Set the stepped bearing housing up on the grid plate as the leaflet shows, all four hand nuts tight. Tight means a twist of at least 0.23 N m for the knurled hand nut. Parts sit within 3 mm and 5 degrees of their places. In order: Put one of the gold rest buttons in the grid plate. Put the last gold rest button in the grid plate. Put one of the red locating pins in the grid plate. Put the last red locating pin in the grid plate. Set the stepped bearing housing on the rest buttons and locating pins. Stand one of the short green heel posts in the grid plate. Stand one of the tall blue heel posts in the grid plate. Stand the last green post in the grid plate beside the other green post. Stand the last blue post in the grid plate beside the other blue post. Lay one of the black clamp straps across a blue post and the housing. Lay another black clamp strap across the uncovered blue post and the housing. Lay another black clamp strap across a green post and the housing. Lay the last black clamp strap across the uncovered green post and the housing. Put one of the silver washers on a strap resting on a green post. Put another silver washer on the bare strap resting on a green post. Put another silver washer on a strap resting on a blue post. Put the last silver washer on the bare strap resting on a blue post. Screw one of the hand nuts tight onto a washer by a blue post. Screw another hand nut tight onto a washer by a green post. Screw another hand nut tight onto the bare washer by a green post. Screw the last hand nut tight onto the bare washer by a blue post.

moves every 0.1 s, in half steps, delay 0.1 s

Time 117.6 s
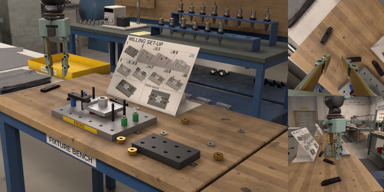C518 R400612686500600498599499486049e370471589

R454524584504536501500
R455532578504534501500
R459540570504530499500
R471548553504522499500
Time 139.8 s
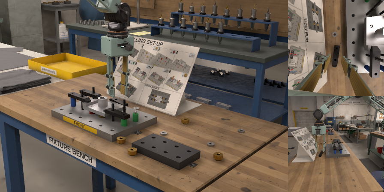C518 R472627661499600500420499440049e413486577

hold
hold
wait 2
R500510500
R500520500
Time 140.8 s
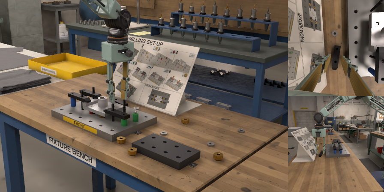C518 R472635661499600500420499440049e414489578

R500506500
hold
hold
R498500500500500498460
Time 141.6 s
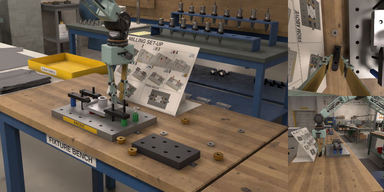C518 R472636661500600500420500440029e415491579

hold
hold
R500500500
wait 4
R500488500
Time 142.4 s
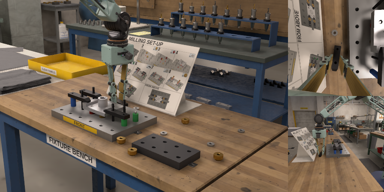C518 R472636661500600500420500440027e415490579

R500472498
R501444496
R502420490500498500500
R505406477
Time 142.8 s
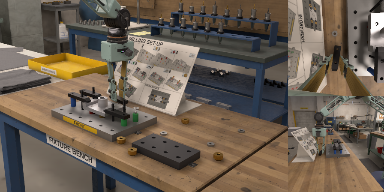C518 R472631661500600500420500440027e414487577

R509404463498496501500
R511416443498496501500
R515430428498494501500
R521448410498492501500
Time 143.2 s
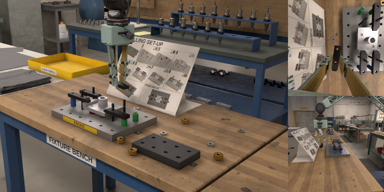C518 R474612653501600501421501438027e411472569

R523464403498492501500
R522482398498492501500
R520490398496492501500
R524498399496492501500
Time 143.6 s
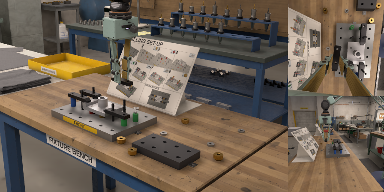C518 R477604636501600502425502434027e412458555

R524502399496492501500
R521504402498492501500
R519508410498492501500
R515512428496494501500
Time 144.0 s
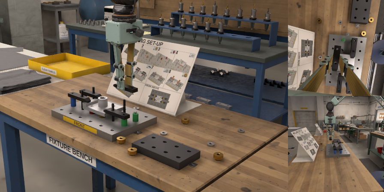C518 R482604614500600501429501430027e415450543

R510518447496496501500
R506518473
R504514491
R500508500
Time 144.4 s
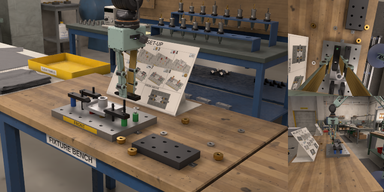C518 R485608600499600501432500427027e418448538

R498502500
R498498500500498498500
hold
R500498500500500500500
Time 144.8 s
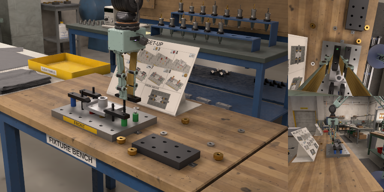C518 R485609600500600500432500427027e418449539

hold
hold
hold
R500504500
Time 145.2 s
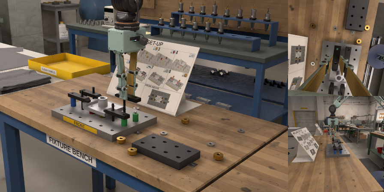C518 R485609600500600500432500426027e418449539

R500510500
R500516500
R500518500
R500524500
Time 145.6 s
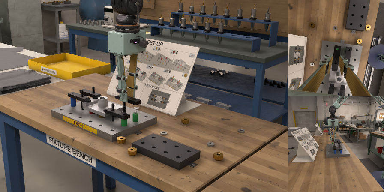C518 R485612600500600500432500426027e419450540

R500530500
R500532500
R500530500
R500524500
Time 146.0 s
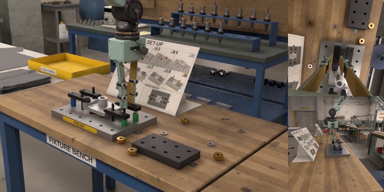C518 R485619600500600500432500426027e421454542

R500516500
hold
hold
hold
hold
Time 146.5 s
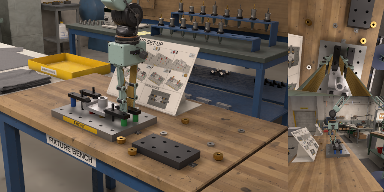C518 R485622600500600500432500426027e422455543

R500502500
hold
hold
R500506500500500500512
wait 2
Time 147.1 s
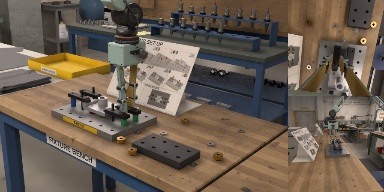C518 R485622600500600500432500426027e422455543

hold
hold
hold
hold
hold
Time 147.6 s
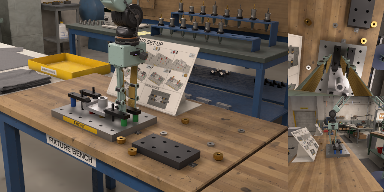C518 R485622600500600500432500426040e423456543

hold
R500498500
hold
R500498500
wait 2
R502486499
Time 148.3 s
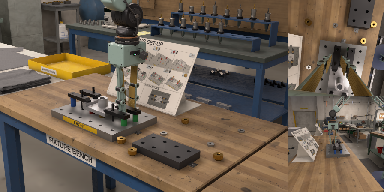C518 R485622600500600500432500426040e423456543

R507472496500500500503
R524458483
R546456470
R570466455
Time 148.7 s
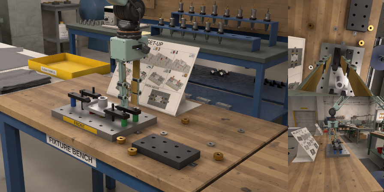C518 R489616598500600500432500426043e422453540

R585480444
R594498442
R592512441
R582534447
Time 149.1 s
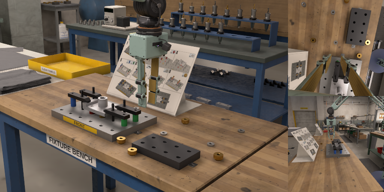C518 R506612586499600500432500426043e430454532

R570552455
R544562471
R522558487
R505544495
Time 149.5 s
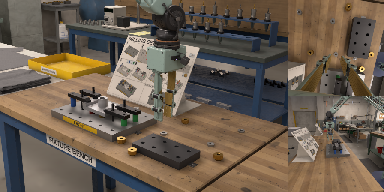C518 R519623578498600500432499426043e441464528

R500528498
R500512500
hold
hold
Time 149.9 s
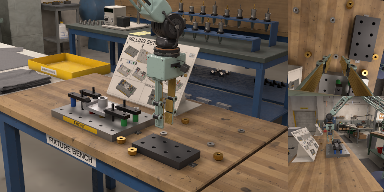C518 R519628578500600500432500426043e443467529

hold
hold
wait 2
R500510500
R500522500
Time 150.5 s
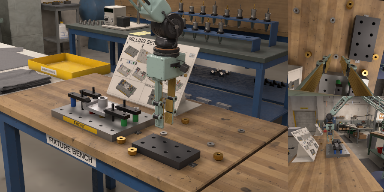C518 R519628578500600500432500426043e443467529

R500534500
R500538500
R500532500
R498522500
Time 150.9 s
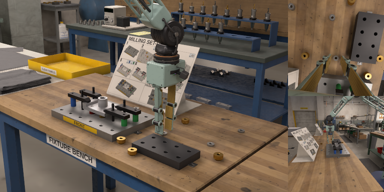C518 R519635578500600500432500426043e445471531

hold
hold
hold
R502500500500500500460
R502500500500500500460
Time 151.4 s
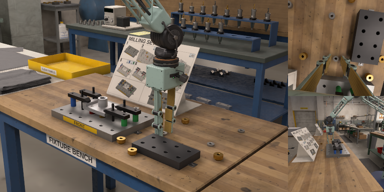C518 R519636578500600500432500426043e446472531

R500500500500500500460
hold
hold
R500500500500500500462
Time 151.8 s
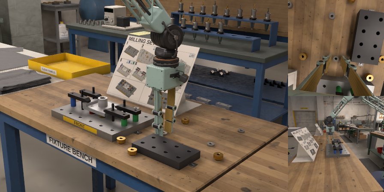C518 R519636578500600500432500426039e446472531

hold
hold
hold
hold
R500488500
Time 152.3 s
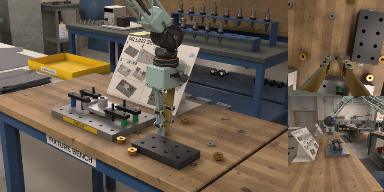C518 R519636578500600500432500426023e446472531

R500474500
R496448501
R491428502
R480410506
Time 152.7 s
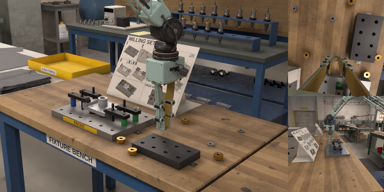C518 R519629578501600500432501426023e444468530

R469404509
R451414515
R436426520
R418450524
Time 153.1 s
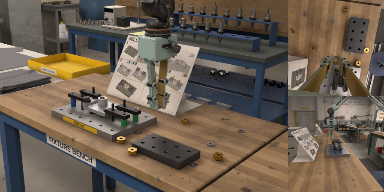C518 R511610580501600501432501426023e434455527

R408470526
R401488528
R400498530
R405506529
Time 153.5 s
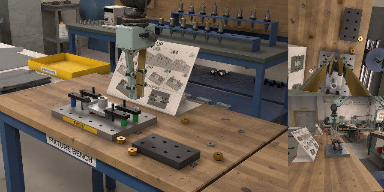C518 R491604586502600500432501426023e421444529

R412510525
R429516520
R449520515
R471522508
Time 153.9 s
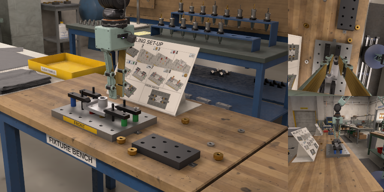C518 R474606591501600500432501426023e411440533

R489518502
R498512500
hold
hold
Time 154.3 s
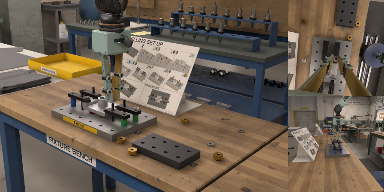C518 R472610592500600500432500426023e411441535

hold
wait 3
R500506500
R500512500
R502518500
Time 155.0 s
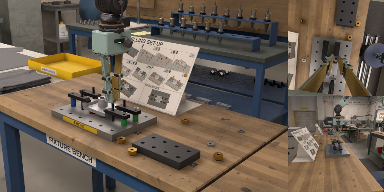C518 R472610592500600500432500426023e412441535

R500520500
R500526500
R500530500
R500524500
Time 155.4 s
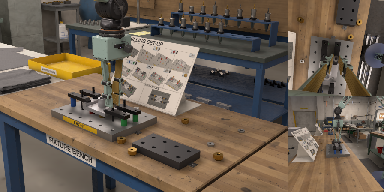C518 R472615592500600500432500426023e414444537

R500516500
hold
hold
hold
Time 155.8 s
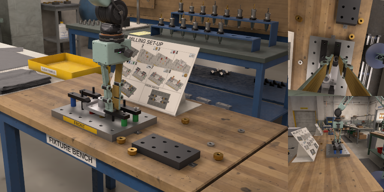C518 R472618592500600500432500426023e415446538

hold
R500502500500500500514
R500500500
hold
hold
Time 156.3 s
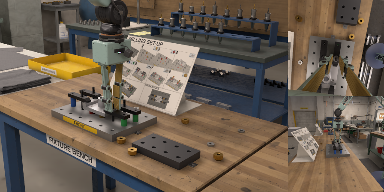C518 R472618592500600500432500426029e415446538

hold
hold
R500488500
R504474499500500500506
R523458491
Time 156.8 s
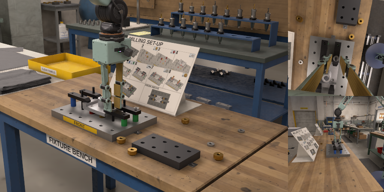C518 R472618592500600500432500426037e415445538

R545452482
R568464471
R588480465
R598496459
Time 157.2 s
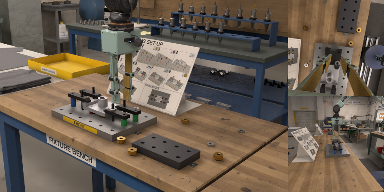C518 R480608588500600500432500426043e416443532

R600500458
R598500459
R598502459
R598502459
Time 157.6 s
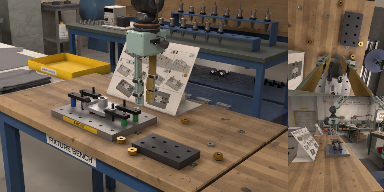C518 R501608579499600500432499426043e428449527

R600502460
R599504462
R598506459
R598512459
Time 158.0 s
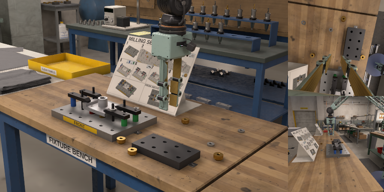C518 R522608571498600500432499426043e439457521

R597516461
R597524461
R593532462
R584546466
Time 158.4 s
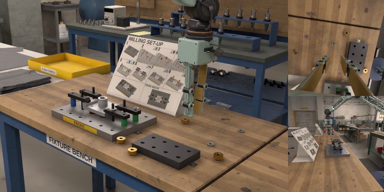C518 R543611562498600500432499426043e452469517

R568556473
R545560484
R522556493
R509540498
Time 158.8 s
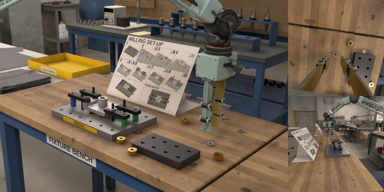C518 R558623556498600500432499426043e462484514

R502526500
R498512500
hold
hold
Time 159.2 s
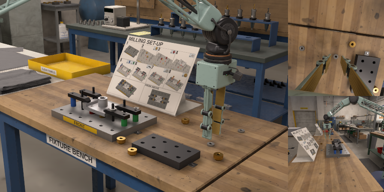C518 R558628555499600500432499426043e464487515

hold
hold
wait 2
R500510502
R500520502
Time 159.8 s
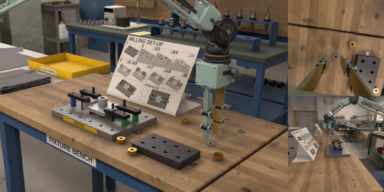C518 R559628555500600500432500426043e464486515

R500534500
R500538500
R500532500
R500520500
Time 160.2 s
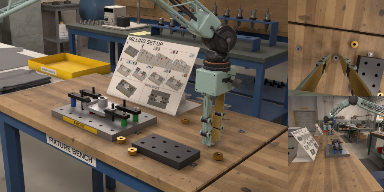C518 R558634555500600500432500426043e465490516

R500506500
hold
hold
R500500500500500500460
R500500500500500500460
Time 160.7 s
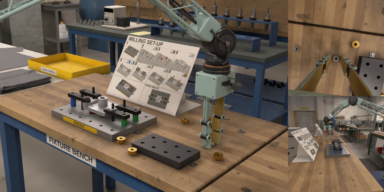C518 R558636556500600500432500426043e466491516

R500500500500500500460
R500500500500500500464
R500500500
hold
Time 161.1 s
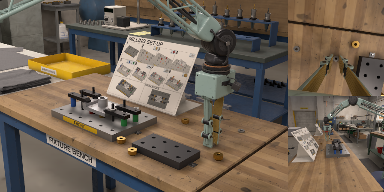C518 R559636556500600500432500426025e466491516

hold
hold
R500488500
R498472501
R488448507
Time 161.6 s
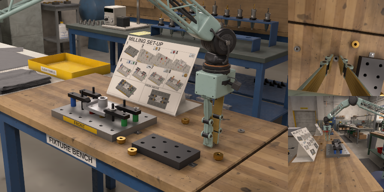C518 R558635556500600500432500426024e465491516

R474432514
R452430528
R435436540
R423450550
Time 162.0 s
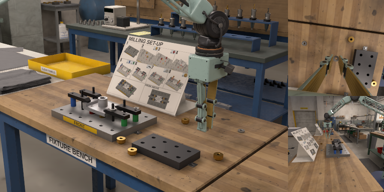C518 R553623559501600501432501426024e459480516

R416460552
R413472554
R411480553
R411484555
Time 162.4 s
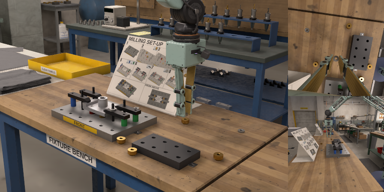C518 R533614571502600500432501426024e447466522

R409488555
R409490555
R409492555
R409492555
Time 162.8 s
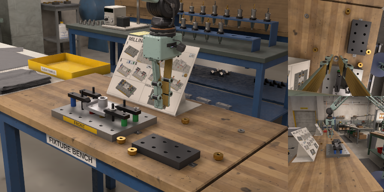C518 R514611583501600500432501426024e436458528

R411492555
R411492553
R414494552
R425494546
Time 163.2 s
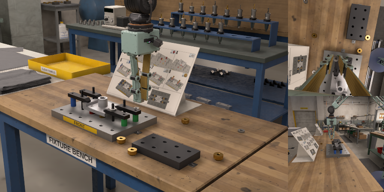C518 R498610593501600500432501426024e425452535

R437494539
R454496528
R469498519
R484502508
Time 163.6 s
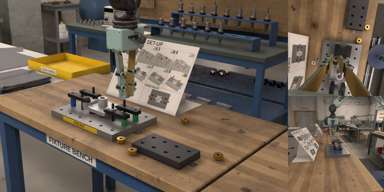C518 R483608602501600500432500426024e417449540

R495508503
R500508502
R500504500
hold
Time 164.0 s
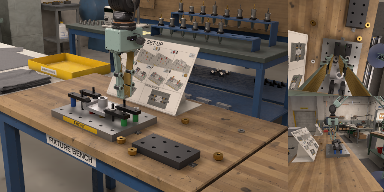C518 R482610603500600500432500426024e417449541

hold
hold
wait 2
R500506500
R500512500
